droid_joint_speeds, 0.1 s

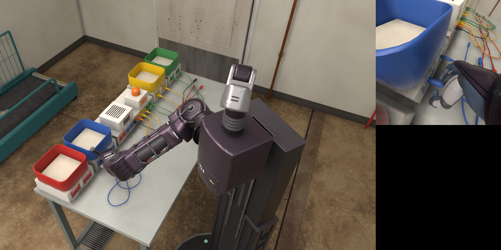R joints 60 4 126 74 -74 -20 67, 337 -522 25, 44 -25 -86, -79 -57 -24, 14, tips 14 21 90, 14 59 91, 5 36 58, -8 35 50, -18 34 46. Torso joints 839. Base. Camera 511 497 1262, -37 -61 -70, -87 49 4

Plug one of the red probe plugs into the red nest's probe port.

[0.06, -0.07, -0.05, 0.19, 0.23, -0.07, -0.24, 0.82, 0.000, 0.000, 0.000, 0.000, 0.000, 0.000, 0.000, -0.004, 0.010, 0.000, 0.000, 0.000, 0.000, 0.000, 0.000, 0.000, 0.000, 0.000, 0.00]
